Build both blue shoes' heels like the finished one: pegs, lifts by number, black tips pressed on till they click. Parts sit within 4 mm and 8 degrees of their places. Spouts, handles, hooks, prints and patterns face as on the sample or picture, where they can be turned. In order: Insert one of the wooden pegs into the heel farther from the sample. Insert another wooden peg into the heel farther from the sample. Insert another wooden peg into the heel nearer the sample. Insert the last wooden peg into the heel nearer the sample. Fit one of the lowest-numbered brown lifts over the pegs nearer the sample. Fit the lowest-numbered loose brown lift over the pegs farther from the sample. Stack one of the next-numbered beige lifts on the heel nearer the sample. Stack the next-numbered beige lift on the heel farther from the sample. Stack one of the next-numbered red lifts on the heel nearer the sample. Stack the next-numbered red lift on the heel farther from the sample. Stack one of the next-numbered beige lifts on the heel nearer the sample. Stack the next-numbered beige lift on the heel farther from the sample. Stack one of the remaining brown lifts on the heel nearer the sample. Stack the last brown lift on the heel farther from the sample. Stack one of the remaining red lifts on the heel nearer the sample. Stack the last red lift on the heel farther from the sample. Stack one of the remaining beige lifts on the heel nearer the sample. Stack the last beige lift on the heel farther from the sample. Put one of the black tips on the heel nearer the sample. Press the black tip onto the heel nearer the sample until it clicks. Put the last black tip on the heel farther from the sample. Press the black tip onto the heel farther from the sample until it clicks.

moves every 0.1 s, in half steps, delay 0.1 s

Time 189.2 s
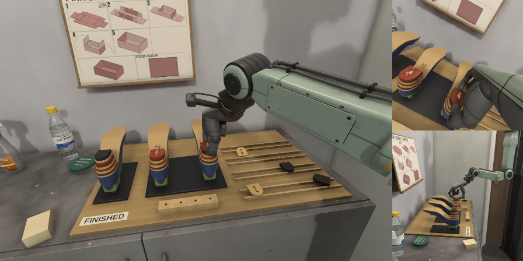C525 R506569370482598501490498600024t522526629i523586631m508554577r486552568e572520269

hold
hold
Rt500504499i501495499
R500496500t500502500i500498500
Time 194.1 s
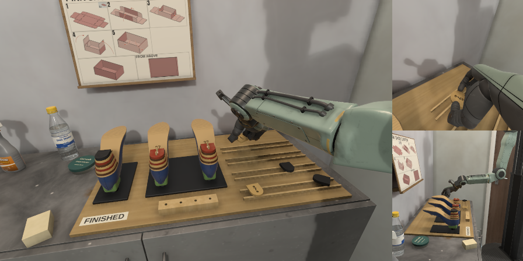C525 R538580406471588538579500561018t523529630i523580631m508553581r486549573e565519284

R474456486497452497500m500501497r500501497
R468460483497450497500
R464462481499448497500
R458468476497446497500m500501499r500501498
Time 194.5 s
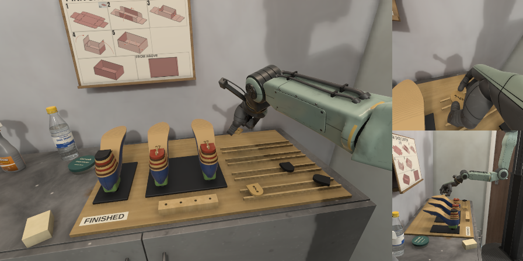C525 R531570403462589523552500586019t523529630i523580631m508553577r486550569e568519280

R454470475498444495500
R448474474500442496500
R444478470498440495500
R438482467498436495500
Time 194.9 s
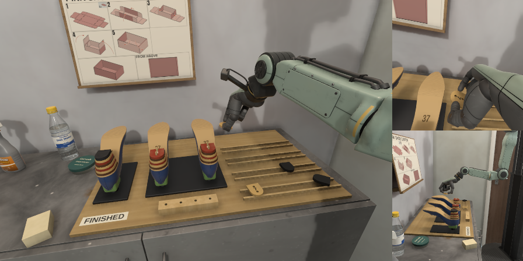C525 R521563396459591506512499599019t523529630i523580631m508554576r486551567e568519280

R433486465498430495500
R425488461501424494500
R423492458501424494500
R421496457501424494500
